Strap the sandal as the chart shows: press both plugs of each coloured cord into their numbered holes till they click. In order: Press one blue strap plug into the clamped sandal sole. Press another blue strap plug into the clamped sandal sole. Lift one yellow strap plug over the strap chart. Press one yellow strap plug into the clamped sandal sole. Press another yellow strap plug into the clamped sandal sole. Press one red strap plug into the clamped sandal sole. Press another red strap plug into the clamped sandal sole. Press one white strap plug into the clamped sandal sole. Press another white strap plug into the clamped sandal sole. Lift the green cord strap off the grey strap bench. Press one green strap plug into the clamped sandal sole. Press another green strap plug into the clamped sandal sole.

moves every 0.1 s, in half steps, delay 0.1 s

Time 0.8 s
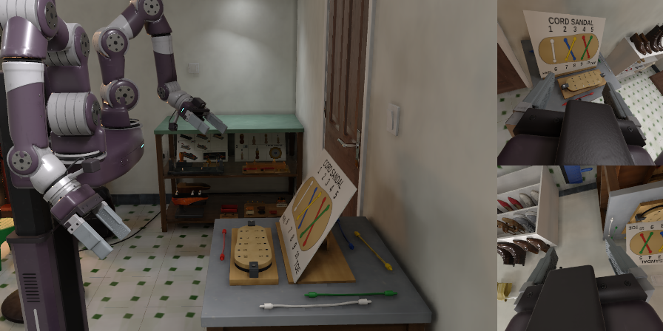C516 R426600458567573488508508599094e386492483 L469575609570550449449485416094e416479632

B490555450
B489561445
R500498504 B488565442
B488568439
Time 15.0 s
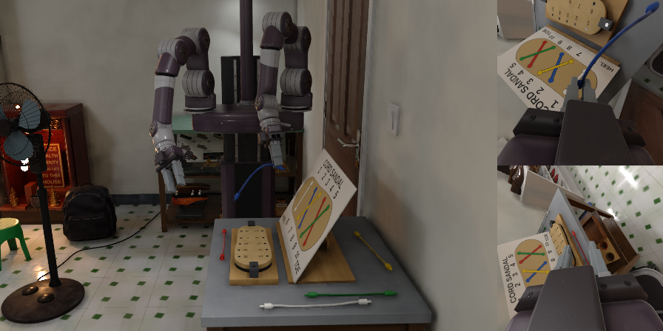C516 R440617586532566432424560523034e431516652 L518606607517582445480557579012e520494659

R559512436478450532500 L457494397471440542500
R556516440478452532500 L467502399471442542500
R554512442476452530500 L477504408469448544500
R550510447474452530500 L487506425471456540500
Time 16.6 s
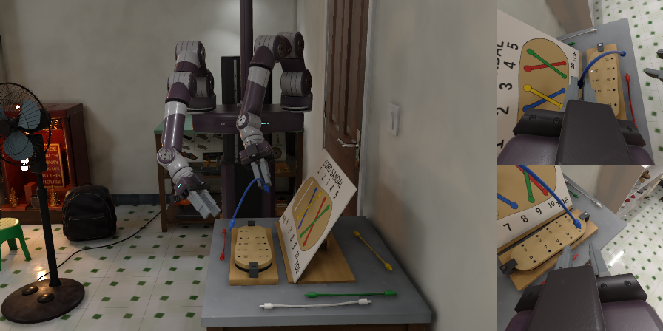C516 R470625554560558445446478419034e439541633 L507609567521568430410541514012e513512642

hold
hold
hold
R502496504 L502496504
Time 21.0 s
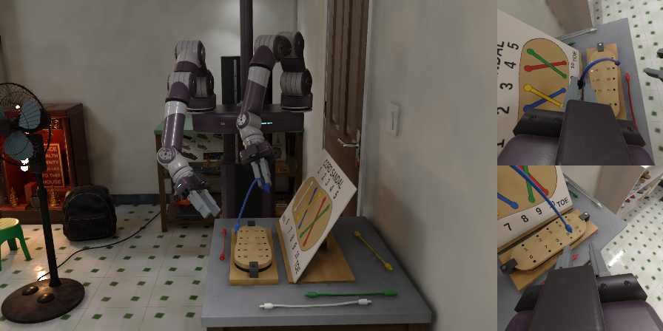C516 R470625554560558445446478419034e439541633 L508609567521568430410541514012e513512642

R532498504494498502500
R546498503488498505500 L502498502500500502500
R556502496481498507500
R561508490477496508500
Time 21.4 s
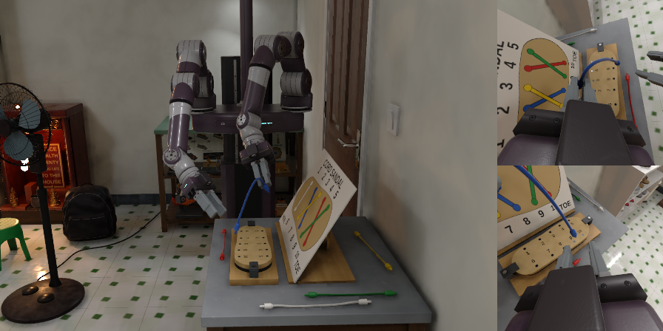C516 R476625554560556442447474419034e443542635 L507609567520568430410541514012e513512642

R555516482484498505500
R544522477
R530520476498500500500
R519516481
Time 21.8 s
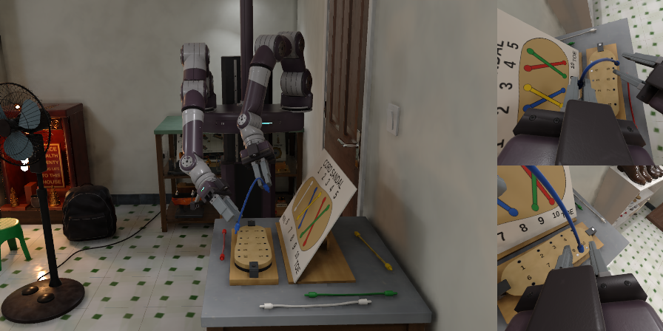C516 R487628551559551438449464422034e449549635 L508609567520568430410540514012e513512642

R513508489
R508504495
hold
hold
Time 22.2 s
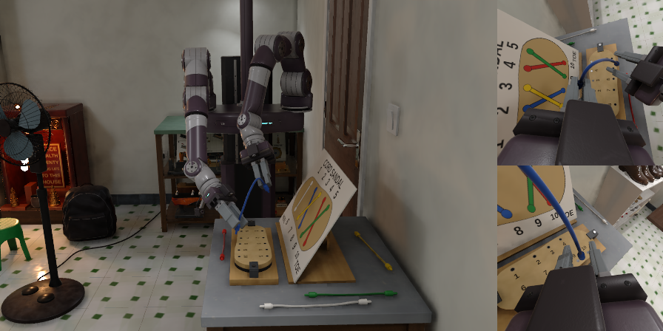C516 R490631548559551438449464422034e451553633 L508609567520568430410541514012e513512642

hold
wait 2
R500498502500500500466
hold
hold
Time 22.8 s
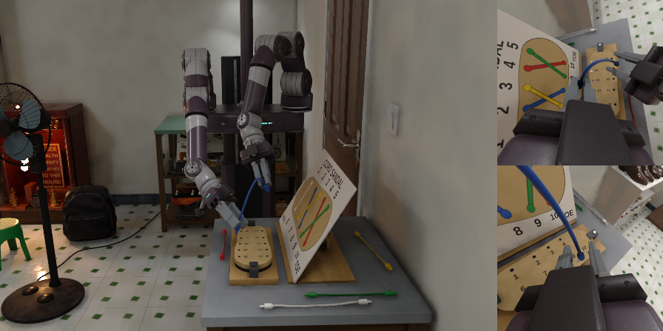C516 R490631547559551437449464422019e451554633 L508609567520568430410541514012e513512642

hold
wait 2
R502498506 L500506502498500504500
R503500510502500498500 L498514502493500510500
R505502514506500494500 L496522500489500519500
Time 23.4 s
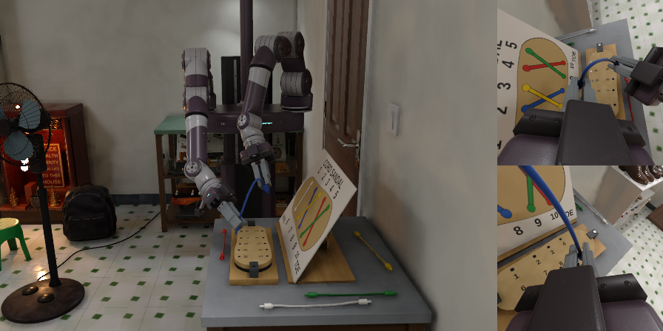C516 R490631548559551438449464422012e451553633 L507610567519568429409539513012e513512642

R505504518511500489500 L496530500482500529500
R503506520517500483500 L496546502479500537500
R502512522524500478500 L496560502477502540500
R503516518526502474500 L496572502477502540500
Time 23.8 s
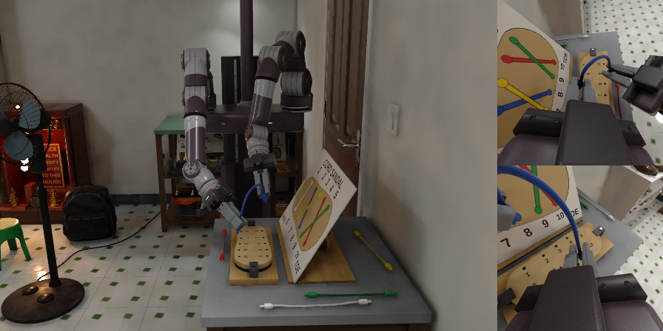C516 R491633551563552442446477419012e450553633 L507618566506561421403521508012e517521644

R503522516526502474500 L496578504477502536500
R503522512519500481500 L498578504484502525500
R501520510511500489500 L498570504493502514500
R501516508 L500554504
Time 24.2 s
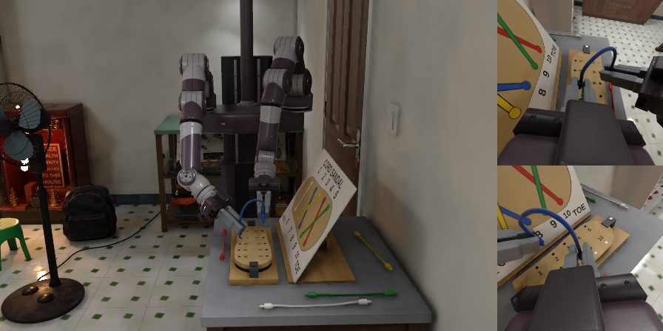C516 R491637554571550450443499418012e448556629 L506634566494550414400501508012e520540644

R502512506 L502538506
R502506504 L502522504e504528502
R500504502500500500500 L500512502
L500504502
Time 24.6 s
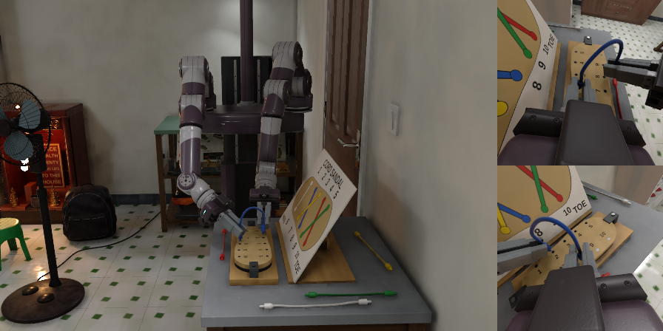C516 R491640555571550451443500418012e448559629 L506642566493550414400500508012e520549643

hold
hold
R502498500 L502502500
R500500500498500500500 L502506498
R500502500 L502506498
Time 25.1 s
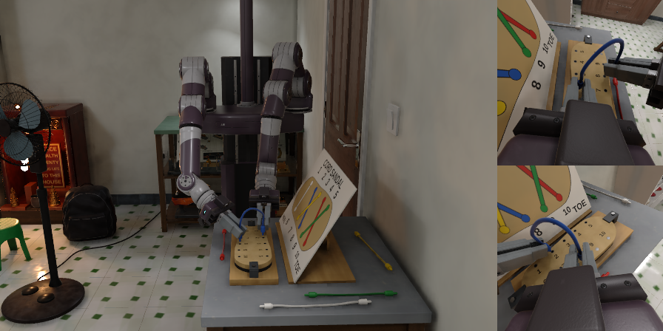C516 R491640554571550451443500418012e448560629 L506643566493550414400500508012e520551643

R500504500 L502504500
R502508502 L502506502
R502512504 L500510502
R500512502 L500514502
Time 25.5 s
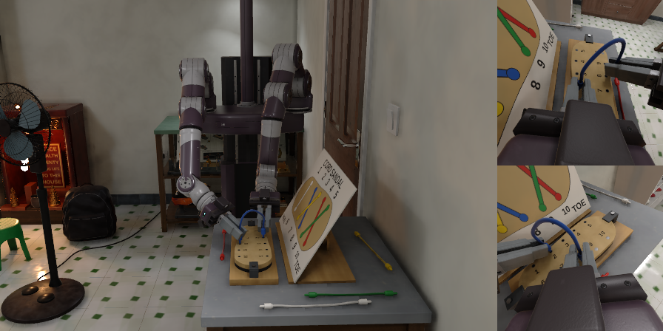C516 R491642554572549451443500418012e448562629 L506644566493550414400500508012e520552643

R500514502 L500516502
R500520502 L500522502
R500524502 L500524502
R500520502
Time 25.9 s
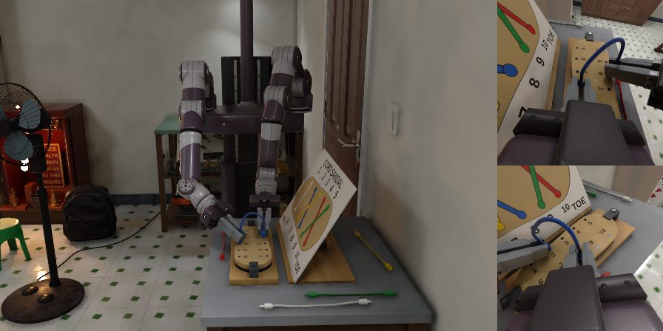C516 R491644554572549450443499418012e448565629 L506646566493548413400500508012e520555642

hold
R500506502 L502508502
R500502502 L502504502
R500500502
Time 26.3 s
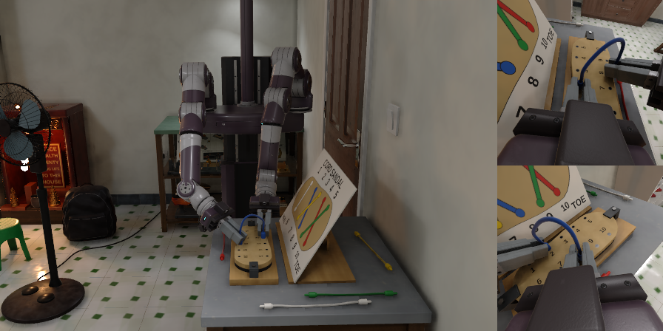C516 R491645554572548450443499418012e447566629 L506647566493548413400500508012e520556642

L500502502
hold
hold
R500500502500500500512 L500502502502500500512
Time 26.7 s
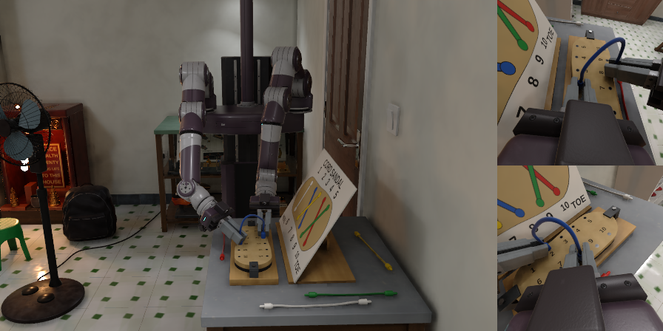C516 R491645554572549450443500418012e448566629 L506647566493549413400500508012e520555642

hold
hold
hold
hold
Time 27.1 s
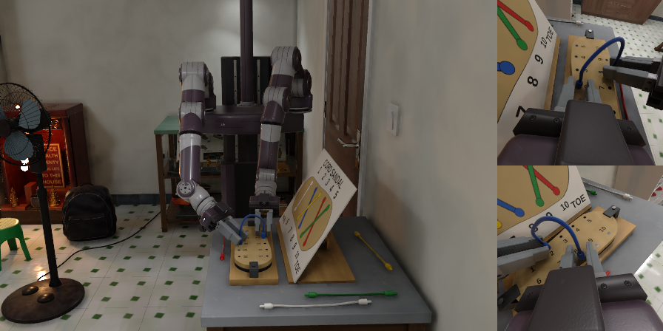C516 R491645554572549450443500418024e447566629 L506647566493550413400500508024e520555642

hold
R485490513 L503498512
R468480526 L506490528
R458472533 L506472553
R460474531 L507452565500500500500
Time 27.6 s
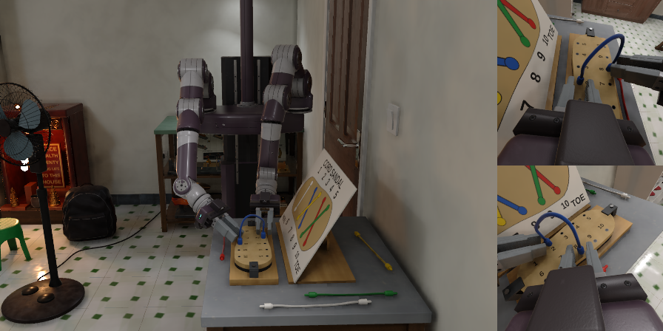C516 R487643557572549450443500418024e446563630 L506646569493550414400500508024e520554643

R476484520 L512426555506498500500
R493494510 L518404535510496501500
L526394522516494501500
L538396523518492501500
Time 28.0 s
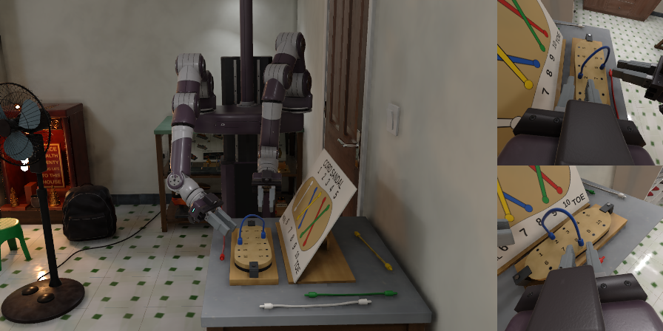C516 R482641560572549450443500418024e442558632 L510627580495556418400499506024e522530651

R500498502 L548400528520490501500
L556404532522490500500
L566410533524490500500
L574418535524490500500
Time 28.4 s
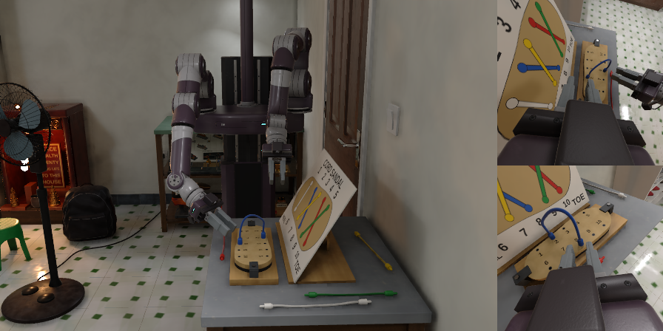C516 R482641560572549451443500418024e442558631 L519610586498567425400498501024e528512658

L582426536524490500500
L590430536524490500500
L596438537526488500500
L602448537528488500500
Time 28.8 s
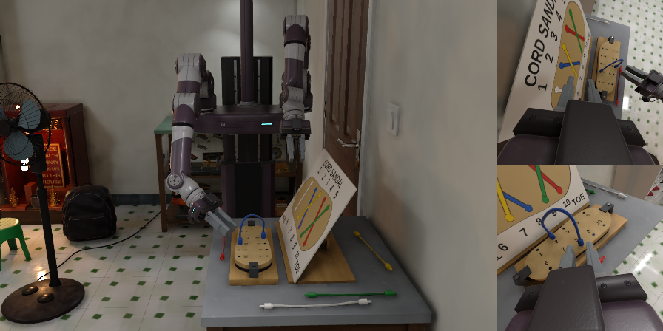C516 R482641560572549451443500418024e442558631 L536595594502578438400497494024e538495669

L606452536526488500500
L609466540528488500500
L613478540528488498500
L616492538526488498500
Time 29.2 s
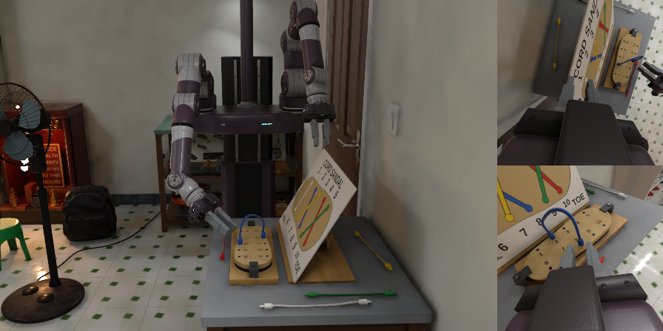C516 R482641560572549450443500418024e442558631 L556586601505589454401498486024e544483672

L612516528516492499500
L601538515
L575560493
L546578473
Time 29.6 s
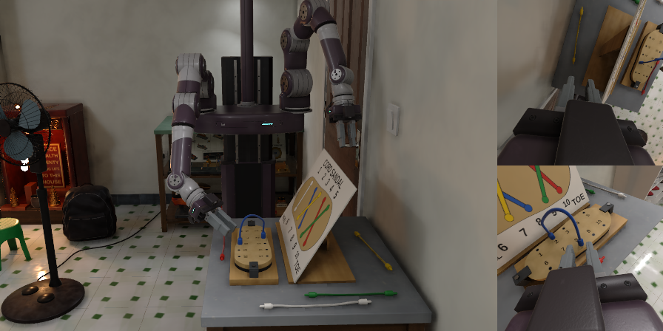C516 R482641560572549450443500418024e442558632 L577591605505593463402498482024e553482668

L525590460
L515592459
L511594465
L508594471
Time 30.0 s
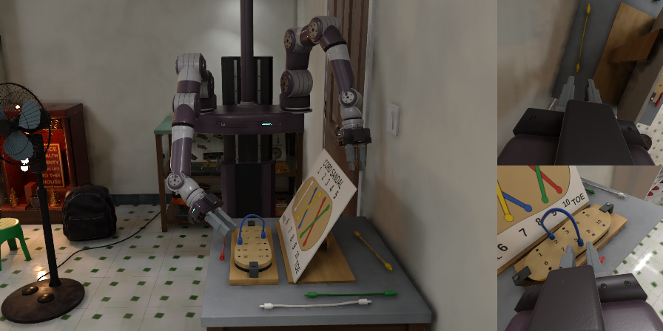C516 R482641560572549450443500418024e442558632 L582610597506593464402499482024e560497656

L506596476
L504598478
L503600482
L501598484
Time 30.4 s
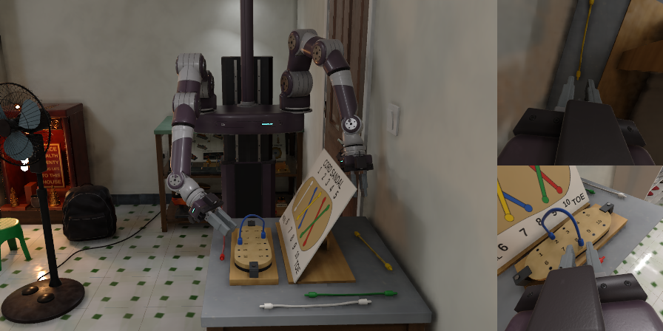C516 R482641560572549450443500418024e442558632 L584631592506593464402499482024e563516648

L501590488
L499576492
L498554496
L498532498
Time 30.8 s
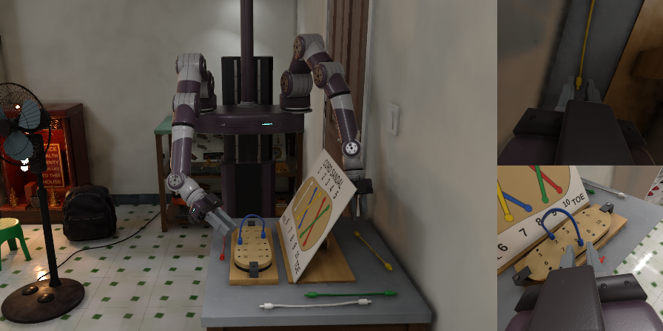C516 R482641560572549450443500418024e442558632 L584649589506593464402499482024e564535645

L498514500
hold
hold
L500498500
hold
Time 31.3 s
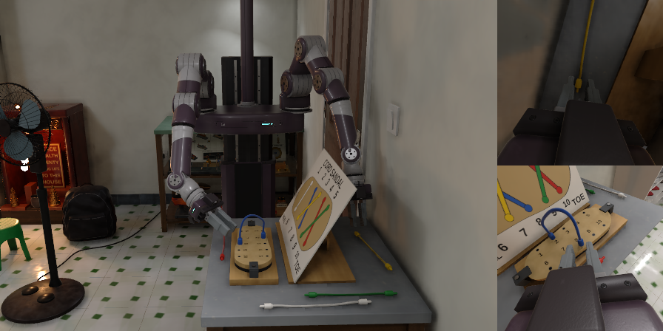C516 R482641560572549450443500418024e442558632 L584652589507593463402500481024e564540645

hold
hold
hold
R498498502
L498498502
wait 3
L498504502500500500504
L498512502
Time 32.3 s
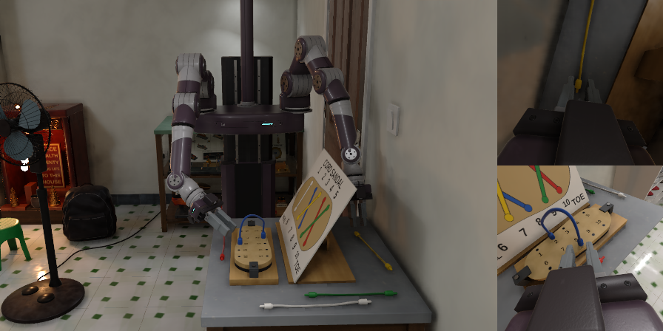C516 R482641560572549450443500418024e442558632 L584652589507593463402500481024e564540645

L498522502
L500526502
L500526502
L500522502
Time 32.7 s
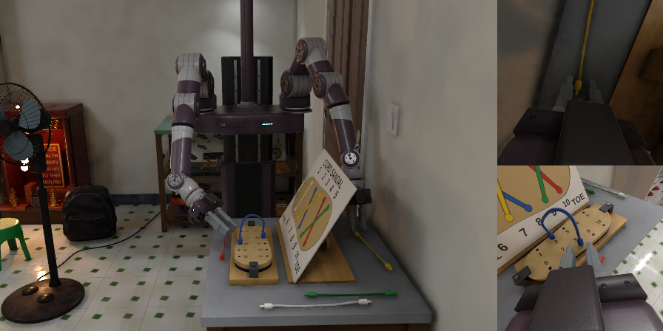C516 R482641560572549450443500418024e442558632 L583656589507593463402500482028e564544644

R498496502 L498516502
L498510502
hold
hold
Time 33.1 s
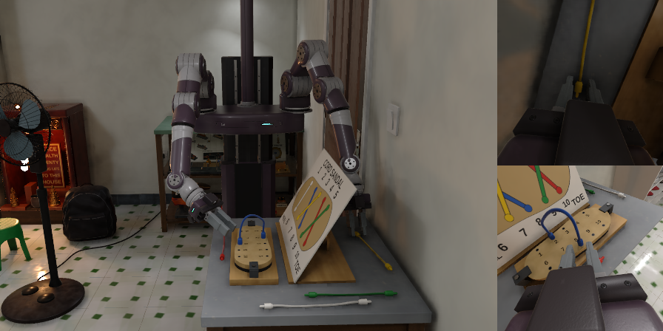C516 R482640560572549450443500418024e442558632 L583660589507593463402500481028e564548644

hold
L500502502500502500472
hold
R500498502
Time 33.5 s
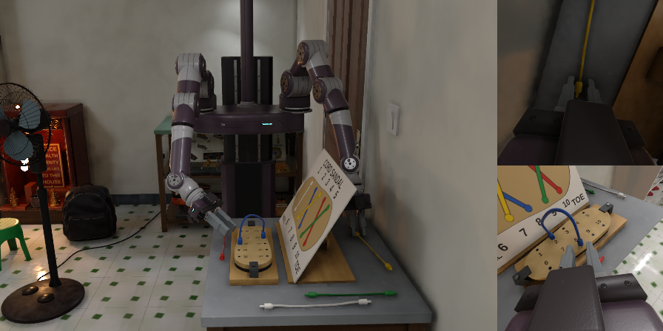C516 R482641560572549450443500418024e442558631 L583660589507593463402500482012e564548644

hold
hold
hold
hold
R496498504504504502500 L500488500
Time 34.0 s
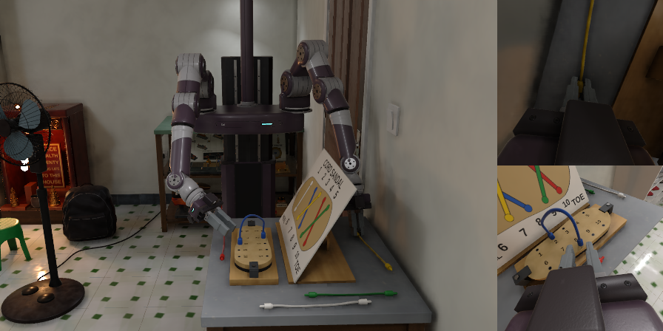C516 R482640560572549450443500418024e442558631 L583660589506593463402500482012e564548644

R491496509506510504500 L500472500
R480488521512518507500 L500442504
R467482536518526507500 L499418510
R448474552519534509500 L499398514500498500500
